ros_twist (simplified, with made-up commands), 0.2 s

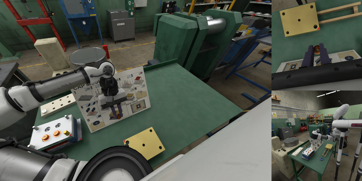R 488 -60 182, -40 0 -92, -1 100 1, 16. Base. Head -26 47. Camera 242 -35 604, 62 -30 -73, -43 -90 0

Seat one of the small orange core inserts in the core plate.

twist: {linear: {x: 0.068, y: 0.157, z: 0.105}, angular: {x: -0.03, y: 0.03, z: 0.73}}
gripper: {position: 0.000}
cmd_vel: {linear: {x: 0.000, y: 0.000}, angular: {z: 0.00}}
head: {pan: 0.00, tilt: 0.00}
